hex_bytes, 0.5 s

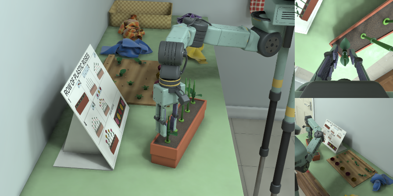R 82 680 1171, 0 100 0, 83 0 56, 33. Base. Camera 806, 1 44 90, 100 -3 0

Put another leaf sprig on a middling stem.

8C58444B68027FD854B8A800800800
